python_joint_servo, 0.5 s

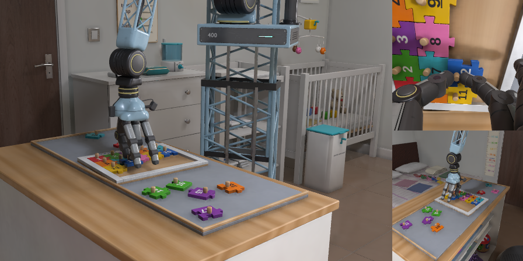R joints 14 59 -2 103 6 18 -76, 669 -175 59, 0 0 -100, 57 82 0, 7, tips 0 -18 175, 30 99 175, 0 12 177, -30 99 175. Torso joints 766. Base. Camera 1973 452 480, -93 -29 -24, -30 95 1
arm.servo_j([0.253, 1.038, -0.034, 1.795, 0.102, 0.308, -1.330])
arm.gripper.move(0.007)
arm.move_thumb(0.000, -0.018, 0.175)
arm.move_index(0.030, 0.099, 0.175)
arm.move_middle(0.000, 0.012, 0.177)
arm.move_ring(-0.030, 0.099, 0.175)
torso.move(0.766)
base.move(0.000, 0.000, 0.000)

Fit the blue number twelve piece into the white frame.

arm.servo_j([0.253, 1.059, -0.033, 1.780, 0.098, 0.309, -1.329])
arm.gripper.move(0.000)
arm.move_thumb(0.000, -0.012, 0.173)
arm.move_middle(0.000, 0.003, 0.173)
